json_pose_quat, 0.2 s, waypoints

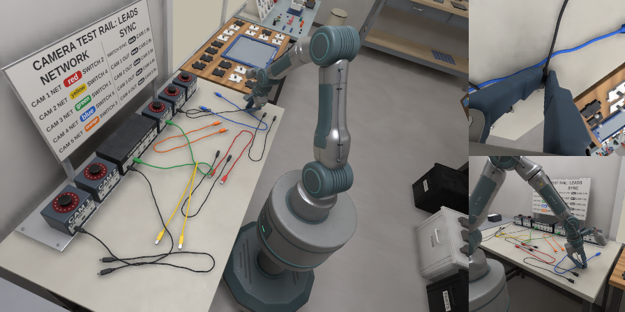R 214 -538 14, 11 -33 -94, 29 -89 34, 9. Base. Camera 483 512 842, -16 -65 -74, -98 5 17
{"arm": {"position": [0.214, -0.538, 0.014], "rotation": [0.173, 0.972, 0.154, 0.027], "gripper": 0.009}, "base": [0.000, 0.000, 0.000]}

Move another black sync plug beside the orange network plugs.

{"arm": {"position": [0.215, -0.539, 0.018], "rotation": [0.172, 0.972, 0.154, 0.026], "gripper": 0.000}}
